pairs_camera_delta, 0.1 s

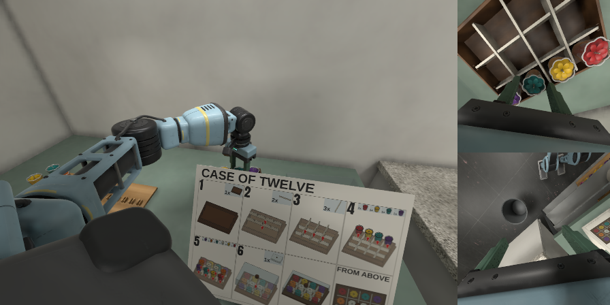R 384 341 98, -1 82 57, -74 -39 54, 110. L 41 66 722, 0 82 57, -70 -41 59, 55. Base. Head 42 35. Camera 525, 0 -82 -57

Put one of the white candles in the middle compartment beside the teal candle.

L: position x=+0 y=-10 z=-7 rotation rx=+0.0 ry=-0.1 rz=+0.1 | base forward=+0 left=+0 turn_left=+0.0
